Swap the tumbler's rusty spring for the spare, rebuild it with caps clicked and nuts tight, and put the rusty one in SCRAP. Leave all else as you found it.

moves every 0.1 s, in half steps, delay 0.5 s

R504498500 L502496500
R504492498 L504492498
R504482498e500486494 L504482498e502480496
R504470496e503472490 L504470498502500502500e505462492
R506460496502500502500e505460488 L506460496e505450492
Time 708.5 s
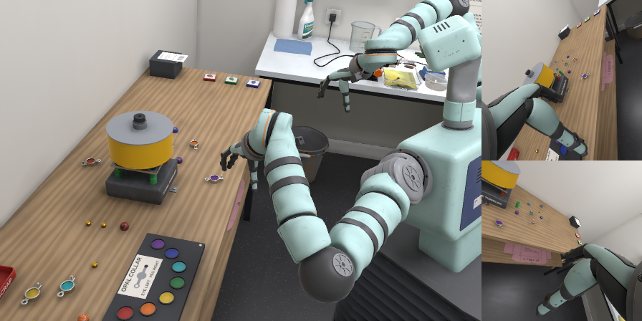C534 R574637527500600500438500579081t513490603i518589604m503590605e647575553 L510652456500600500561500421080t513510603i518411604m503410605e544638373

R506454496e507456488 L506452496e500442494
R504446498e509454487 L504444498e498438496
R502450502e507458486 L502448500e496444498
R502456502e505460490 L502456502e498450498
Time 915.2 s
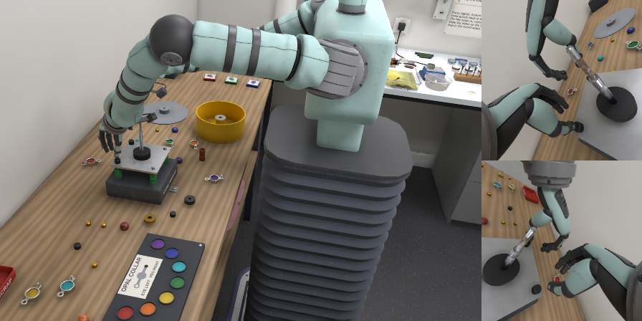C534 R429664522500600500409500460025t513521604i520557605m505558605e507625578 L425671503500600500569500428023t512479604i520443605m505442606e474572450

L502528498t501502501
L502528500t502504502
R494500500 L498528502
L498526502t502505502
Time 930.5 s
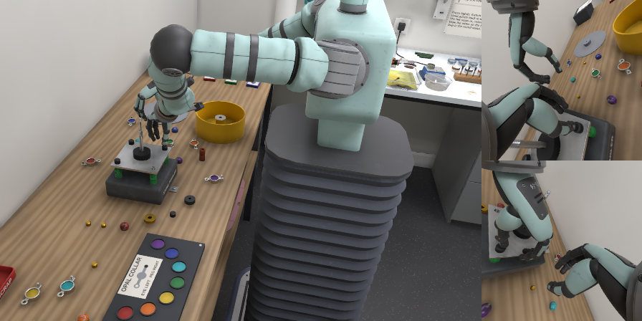C534 R445665542500600500409500460025t513521604i520557605m505558605e520632600 L454672523501600499570499428024t513479605i520443605m505442605e473578452

L500498500
hold
L502496496t500501500i500498500m500499500
L510496479
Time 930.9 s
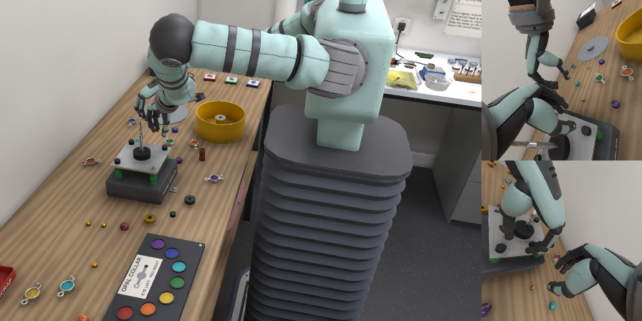C534 R445664542500600500409500460025t513521604i520557605m505558605e520632601 L454664523500600500570500428024t513479605i520443605m505442605e474572450

L515498457500498500500t500501500
L521504435500496500500e506502444
L526508418500494500500e511506431
L529514410500492500500e518514419
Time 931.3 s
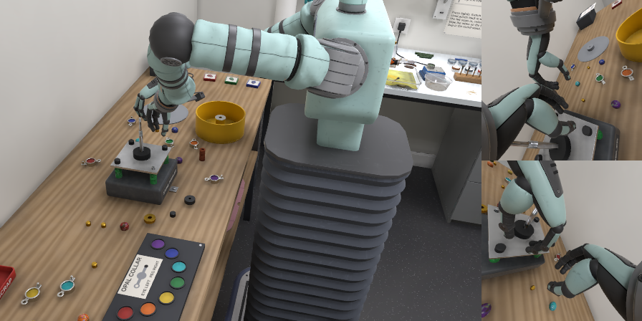C534 R445664542500600500409500460025t513521604i520557605m505558605e520632601 L454664522500600500570500428024t513479604i520442605m505442605e474572450

Re500496498 L529520408498494500500
L531528410498494500500
L530544414500494498500
L522548423500494500500
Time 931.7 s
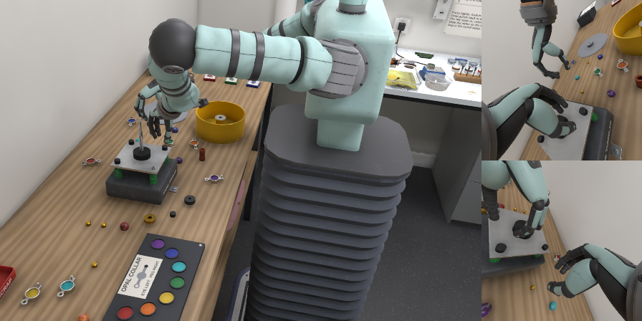C534 R445664542500600500409500460025t513521604i520557605m505558605e520632601 L457665511500600500571500430026t513480604i520441605m505441606e475572441

L521560433498494500500e523548458
L518564451500494500500e516548473
L512562469500494500500
L507548484
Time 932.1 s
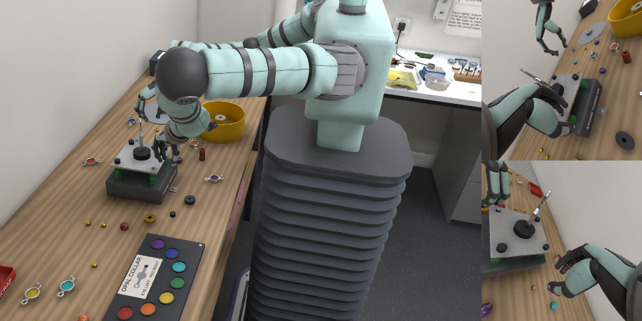C534 R445664542500600500409500460025t513521604i520557605m505558605e520633601 L464671491500600500575500434026t513480604i520441605m505441606e480577423

L504534494500498500500
L504522500500498500500
L502514500
hold
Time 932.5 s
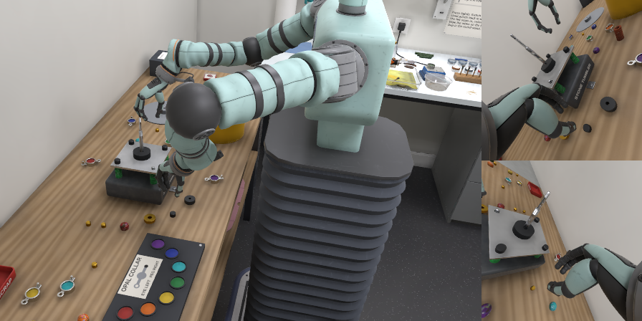C534 R445664542500600500409500460025t513521604i520557605m505558605e520633601 L467685478500600500578500437026t513480604i520441605m505441606e486587411

hold
hold
hold
hold
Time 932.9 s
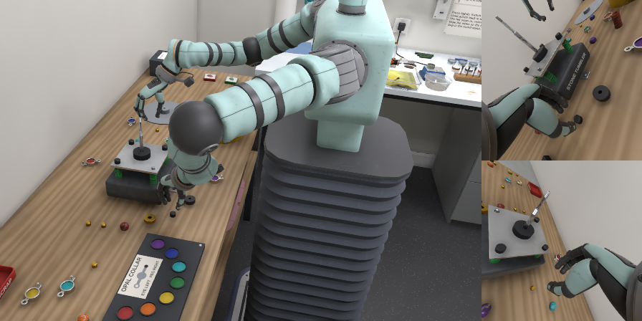C534 R445664542500600500409500460025t513521604i520557605m505558605e520632601 L468693477500600500579500439026t513480604i520441605m505441606e487595411

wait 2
L504512502
L504526504
L504526502
L502520500
L504514500
L502508500
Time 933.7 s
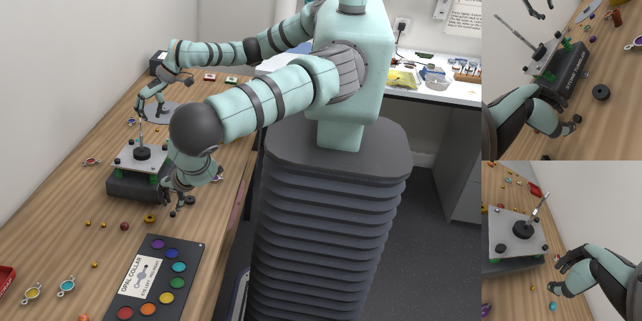C534 R445664542500600500409500460025t513521604i520557605m505558605e520633601 L468693476500600500579500439026t513480604i520441605m505441606e487595411

L502504500
hold
hold
Lt500497500i500502500m500503500
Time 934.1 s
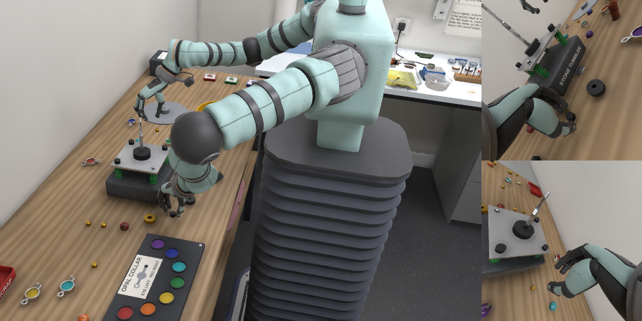C534 R445664542500600500409500460025t513521604i520557605m505558605e520633601 L468699477500600500579500439026t513480604i520441605m505441606e487601412

Lt500495500i500504500m500505500
Lm500505500
Lt500496500i500504500m500505500
Lt500497500i500504500m500505500
Lt500496500i500504500m500506499
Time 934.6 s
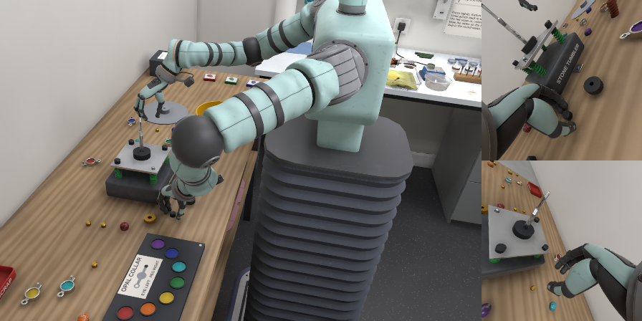C534 R445664542500600500409500460025t513521604i520557605m505558605e520633601 L468701477500600500579500439026t513480604i520441605m505441605e488602412

Lt500496500i500504500m500506499
Lt499500500i500504500m500501500
Lt499501500i500504500
Lt500496499i500500499m500502499
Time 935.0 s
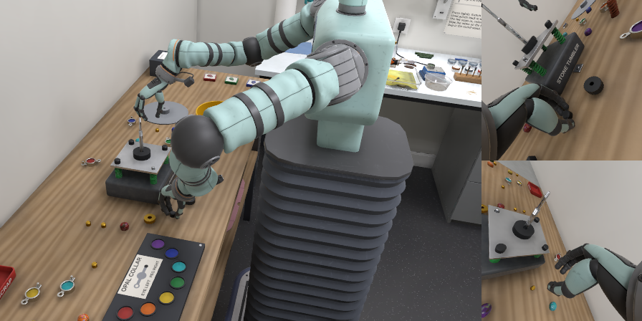C534 R445664542500600500409500460025t513521604i520557605m505558605e520633601 L468701477500600500579500439016t513475604i520445605m505448606e488602412

Lt501491497i500501499m500504498
Lt501490497
Li499503500
Li499504499
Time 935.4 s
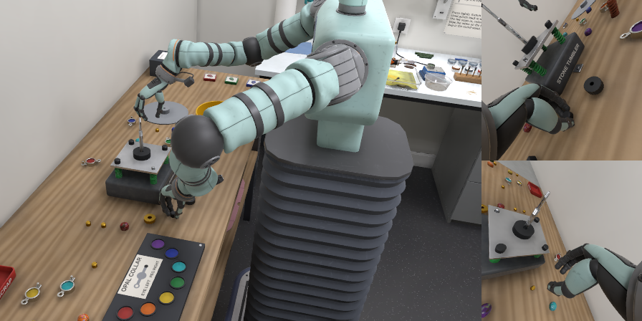C534 R445664542500600500409500460025t513521604i520557605m505558605e520633601 L468701477500600500579500439011t513474605i520449605m505451606e488602412

hold
Lm500504498
hold
L502494502
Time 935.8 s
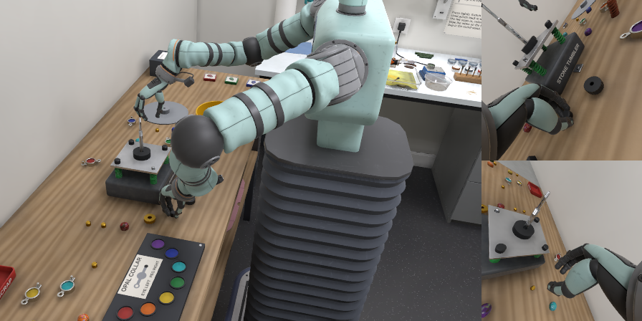C534 R445664542500600500409500460025t513521604i520557605m505558605e520633601 L468701477500600500579500439009t513472604i520449605m505452605e488602412

L502486502e494488506
L502474500
L502454500
L500434504
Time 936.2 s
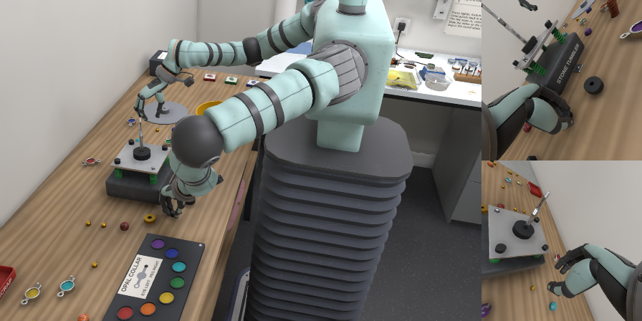C534 R445664542500600500409500460025t513521604i520557605m505558605e520633601 L468701477500600500579500439008t513472604i520449605m505452605e488602412

L491418513500498500500e490434505
L480410527t501492498
L469416542500498500500t501491497i499505498m500504498
L460428551t501490497
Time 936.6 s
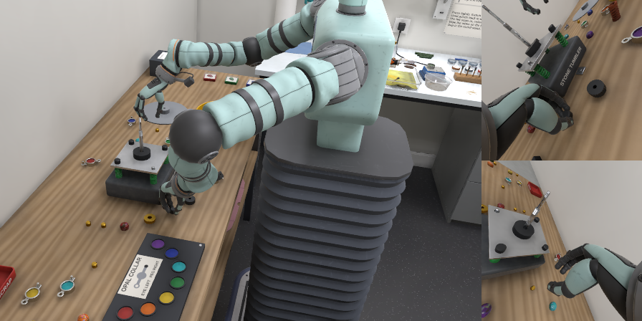C534 R445664542500600500409500460025t513521604i520557605m505558605e520633601 L468697477500600500579500439008t513472604i520449605m505452605e487599412

L456446555500498500500
L458466551
L469488538
L480502525e485500535
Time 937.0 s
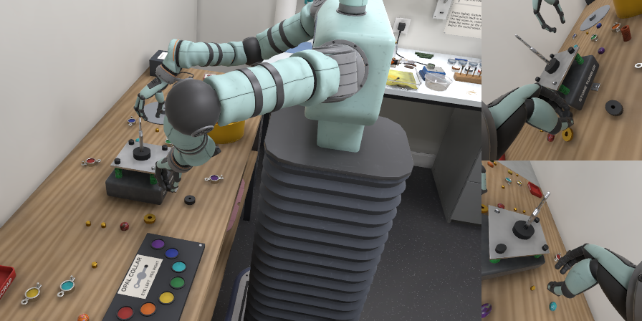C534 R445664542500600500409500460025t513521604i520557605m505558605e520632601 L464679481500600500580500439008t513472604i520449605m505452605e485586412

L491508511e490504523
L500510504e495512510
L504506500500498500500e498510504
Le500506500
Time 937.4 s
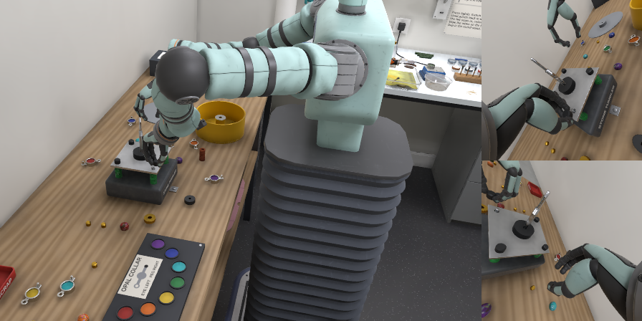C534 R445664542500600500409500460025t513521604i520557605m505558605e520632601 L455670492500600500580500440008t513471604i520449605m505452605e481576421

hold
hold
R517502515500502500500t500497500i500504500m500503500 L502506500
R534506531500506500500t500491500i500509500m500509500 L502512500
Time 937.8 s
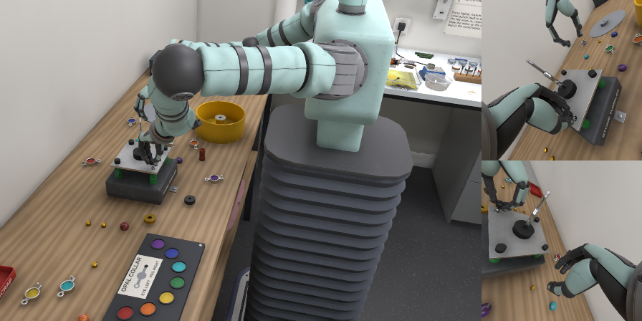C534 R445664542500600500409500460025t513521604i520557605m505558605e520632601 L453672494500600500580500441008t513471604i520449605m505452605e479577426

R551510546500510500500t500488500i500512500m500512500 L502510500
R564512559500512500500i500509500 L502506500
R571514565500512500500 L502504500t501492498m500503499
R571516567500514500500 Lt501494498i499504499
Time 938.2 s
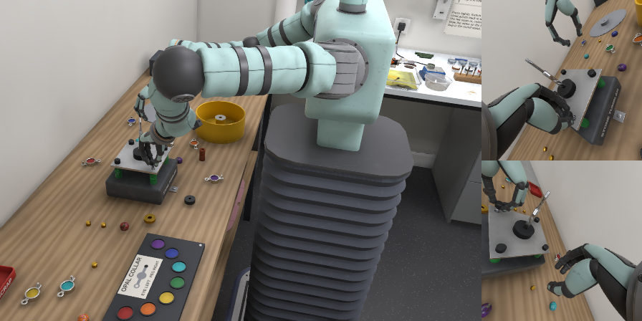C534 R446664542500600500408500460025t513521604i520558605m505558605e520632601 L453672494500600500581500441008t513471604i520449605m505452605e479578426

R571518567500514500500 L502498500
R571516567500514498500
R573516566500514498500 Lm500502499
R573516566500512500500
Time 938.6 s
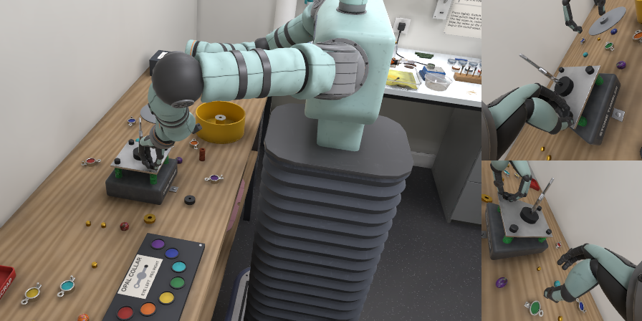C534 R457667553500600500406500467048t513509605i520569605m505570605e531635610 L453675494500600500581500441008t513471604i520449605m505452605e478580426

R571516565500512500500
R569516565502514498500
R562514557502512498500
R551512546500510500500
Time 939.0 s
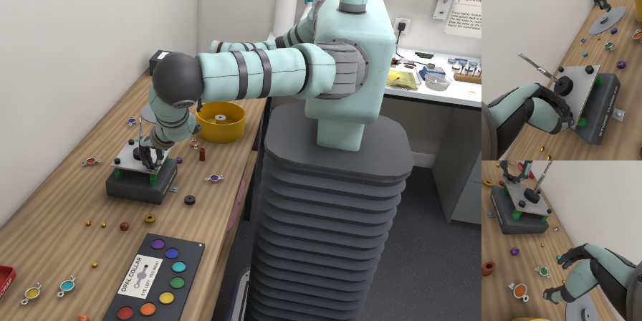C534 R473671568500600500403500477049t513508605i520570605m505571605e549637621 L453675494500600500581500441008t514472604i520449605m505452605e478581426

R538508535500508500500
R528504524
R519502515500502500500
R511502511500504500500
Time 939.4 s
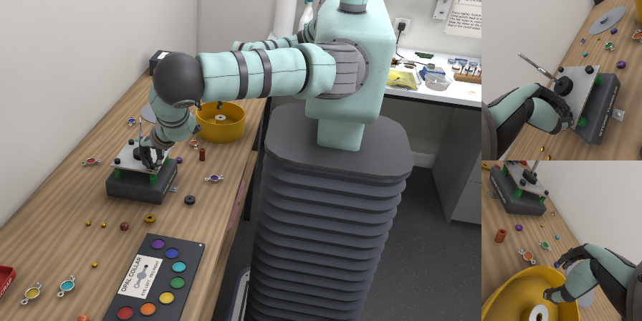C534 R488675583500600500401500487049t513508605i520570605m505571605e569633630 L453675494500600500581500441009t514472604i520449605m506452605e478581426

R506500504
hold
hold
hold
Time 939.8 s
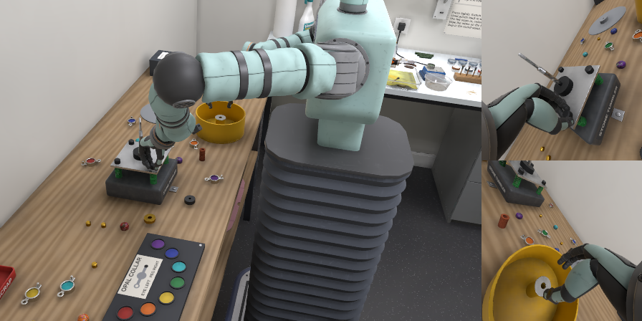C534 R496677590500600500400500492050t513508605i520570605m505571605e580628633 L453675494500600500581500441009t514472604i520449605m506452605e478581426

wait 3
R502518498 Lt500497500i500502500m500501500
R504538498 Lt500501500i500501500m500501500
R504546498 Li500499500m500499500
R502548498 Lt500501500i500498500m500498500
R502540498 Lt500502500i500497500m500497500
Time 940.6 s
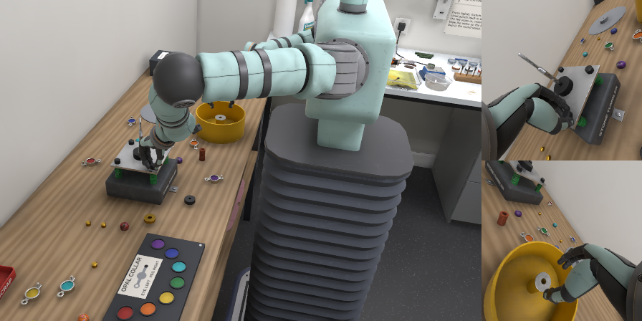C534 R497678591500600500400500493050t513508605i520570605m505571605e582627634 L453675494500600500581500441009t514472604i520449605m506452605e478581426

R502528498 L502496500t500503500i500497500m500497500
R502516500 L502486500t500505500i500496500m500492500
R502510500t500504500i500497500m500497500 L502476500t500503500
Rt500506500i500495500m500495500 L496476504
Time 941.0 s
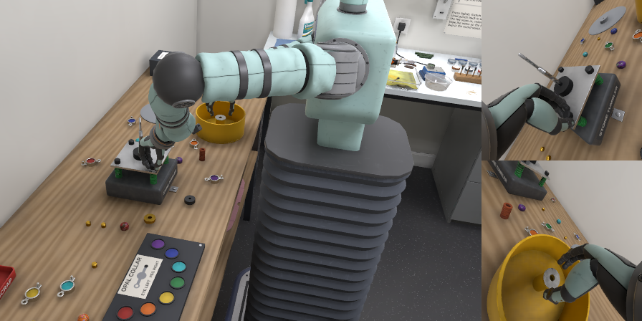C534 R497687591500600500400500493050t513508605i520570605m505571605e583631631 L453675494500600500581500441011t513474604i520448605m506451605e478581426

Rt500506500i500495500 L487480507i500499500
Rt500505500i500495500m500495500 L481490511t500501500i500499500
Rt500504500i500495500m500495500 L481498515
Rt500504500i500495500m500495500 L487504509
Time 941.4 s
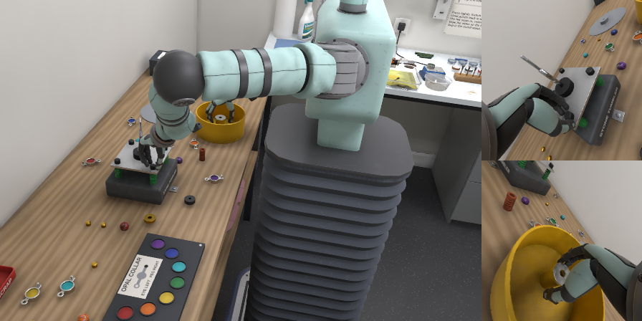C534 R497693591500600500400500493049t513508605i520570605m505571605e583634629 L453674494500600500581500441020t513478604i520444605m506445605e478580426

Rt500504500i500495500m500495500 L498510502
Rt499504500i500495500m500495500 L502514498
Rt499504500i500499500m500496500 L502514496
Rt500504500i500501500m500495500 L502522496e498518504
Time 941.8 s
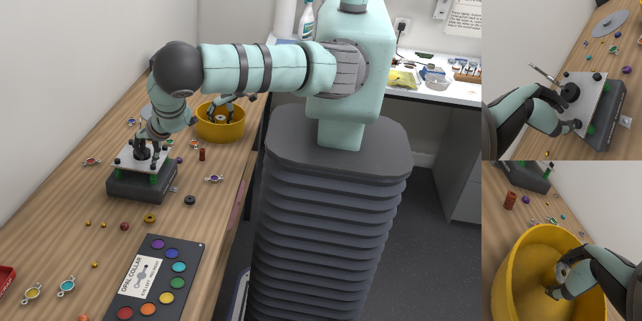C534 R497693591500600500400500493037t513515605i520564605m505565605e584634628 L450671496500600500581500441023t513478604i520443605m506442605e478577428

Rt501505499i500497499m500498499 L500530496t500501501e495522508
Rt501515496i499491498m500493497 L500530496t500503502e498526500
Rt502519494i499490497m500491496 L500528498
Rt501517495i499491498 L496528498t501505503
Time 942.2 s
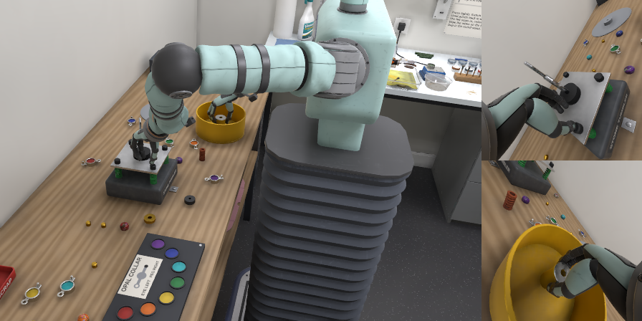C534 R497693591500600500400500493027t513519605i520559605m505559605e583634628 L449672498500600500581500441023t513478604i520443605m506442605e477578430

R494498498t501518495i499490498m500490497 L494526496t502505502
Rt501519494 L496514494t502505502
Rm500489497 L498498494t502505502
Rt502520493i498490497 L500480496t501506502
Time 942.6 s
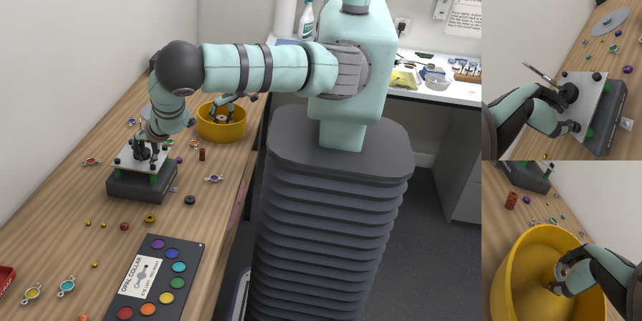C534 R498693591500600500400500493024t513521604i520558605m505558605e583635628 L449673498501600500581499441021t512476603i520443605m506442605e477578431

Rt502522493i498489497m499489496 L502466498
Rt502525491i498488497m499488495 L504458498t500499499
Rt502526490 L504462498
Ri498488496 L502478498t499497499
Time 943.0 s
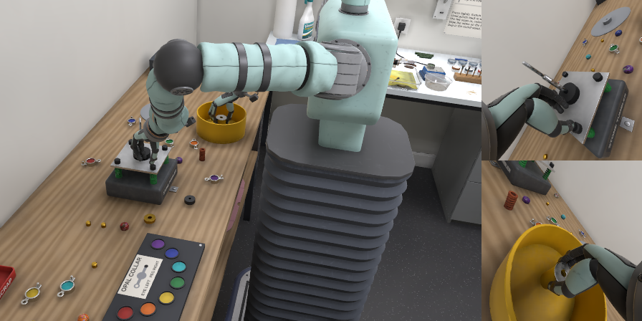C534 R497693591500600500400500493023t513521604i521557605m505557605e583635628 L449673498501600500581499441022t513477604i520443605m506442605e477578431

L502492500
Rm500487495
hold
hold
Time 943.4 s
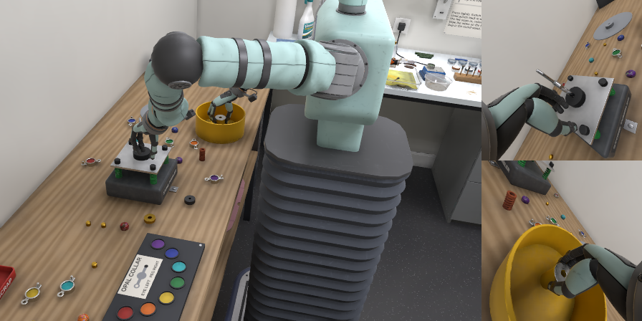C534 R497693591500600500400500493023t513522604i520557605m505557605e583635628 L449666497500600500581500441026t513481605i520443605m506442605e478573429

hold
hold
L502498498
hold
